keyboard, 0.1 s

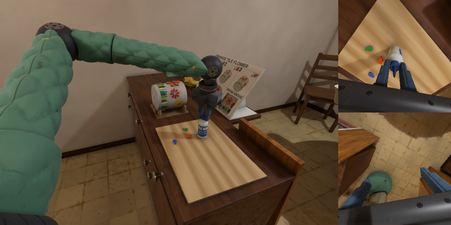R 703 157 186, 0 100 0, 87 0 -50, 110. L 148 372 584, 0 100 0, 76 0 -66, 21. Base. Head 30 30. Camera 1287, 0 51 86, 100 1 0

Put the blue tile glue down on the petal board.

L> f1 z25
